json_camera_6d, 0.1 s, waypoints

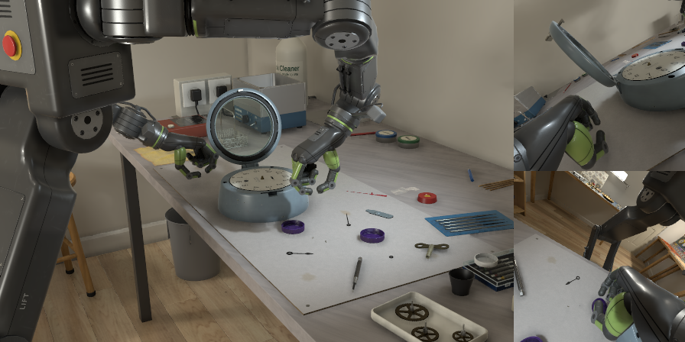R 114 49 1266, 2 97 25, -95 10 -31, 1, tips 17 35 106, 18 60 108, 6 44 74, -10 40 66, -21 39 60. L -129 13 1585, 40 89 22, -86 45 -23, 3, tips 17 -34 107, 18 -60 107, 6 -43 74, -10 -40 66, -21 -39 59. Base. Camera 554, -4 -94 -33
{"right": {"position": [0.114, 0.049, 1.266], "rotation": [0.322, 0.227, -0.919, -0.946, 0.100, -0.307], "gripper": 0.001, "thumb": [0.017, 0.035, 0.106], "index": [0.018, 0.060, 0.108], "middle": [0.006, 0.044, 0.074], "ring": [-0.010, 0.040, 0.066], "little": [-0.021, 0.039, 0.060]}, "left": {"position": [-0.129, 0.013, 1.585], "rotation": [0.304, 0.098, -0.947, -0.864, 0.448, -0.231], "gripper": 0.003, "thumb": [0.017, -0.034, 0.107], "index": [0.018, -0.060, 0.107], "middle": [0.006, -0.043, 0.074], "ring": [-0.010, -0.040, 0.066], "little": [-0.021, -0.039, 0.059]}, "base": [0.000, 0.000, 0.000]}

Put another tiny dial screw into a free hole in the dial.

{"right": {"position": [0.125, 0.068, 1.258], "rotation": [0.310, 0.169, -0.936, -0.950, 0.098, -0.297], "gripper": 0.001, "thumb": [0.018, 0.035, 0.106], "index": [0.018, 0.060, 0.108], "middle": [0.006, 0.044, 0.074], "ring": [-0.010, 0.040, 0.065], "little": [-0.021, 0.039, 0.059]}, "left": {"position": [-0.129, 0.013, 1.586], "rotation": [0.319, 0.101, -0.943, -0.861, 0.447, -0.243], "gripper": 0.003, "thumb": [0.017, -0.034, 0.107], "index": [0.018, -0.060, 0.107], "middle": [0.006, -0.043, 0.074], "ring": [-0.010, -0.040, 0.065], "little": [-0.021, -0.039, 0.059]}, "base": [0.000, 0.000, 0.000]}
